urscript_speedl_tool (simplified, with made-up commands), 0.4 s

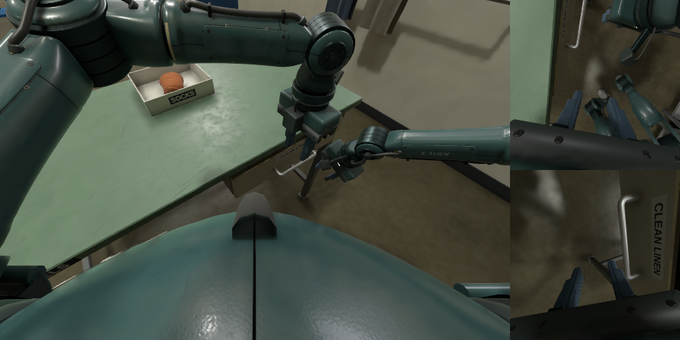R 228 521 368, -20 94 29, -57 -35 75, 40. L 95 324 294, -1 100 0, 58 0 -81, 40. Base. Head 0 54. Camera 1264, 0 81 58, 100 0 0

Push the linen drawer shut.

right: speedl(in_tool([-0.001, -0.046, -0.193, 0.38, 0.05, -0.12]), a=5)
right: rq_move(162)
left: speedl(in_tool([0.000, 0.000, 0.000, 0.00, 0.00, 0.00]), a=5)
left: rq_move(163)
set_base([0.000, 0.000, 0.000])
set_head([0.00, 0.00])
